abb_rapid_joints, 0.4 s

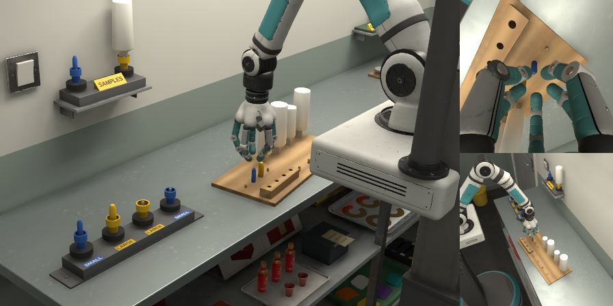R joints 6 35 120 1 25 2, 498 -46 100, 0 1 -100, 99 -15 -1, 30, tips 0 -23 147, 22 -7 147, 14 19 147, -13 19 147, -22 -7 147. Torso joints 820. Base. Camera -489 1265 865, 57 -70 -42, -76 -64 4
MoveAbsJ [6.3,35.1,120.1,0.8,25.0,1.8], vmax, fine, tool0;
g_MoveTo 29.9;
Set_thumb [0.0,-22.8,146.7];
Set_index [21.8,-6.7,146.6];
Set_middle [13.5,18.6,146.8];
Set_ring [-13.5,18.6,146.6];
Set_little [-22.0,-7.2,146.7];
Set_torso [819.5];
Set_base [0.0,0.0,0.0];

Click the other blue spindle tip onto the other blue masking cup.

MoveAbsJ [7.0,37.8,119.6,-0.2,22.6,1.9], vmax, fine, tool0;
g_MoveTo 29.7;
Set_thumb [0.0,-22.9,146.7];
Set_index [22.0,-6.7,146.5];
Set_middle [13.7,18.7,146.8];
Set_ring [-13.2,18.2,146.6];
Set_little [-22.1,-7.2,146.7];
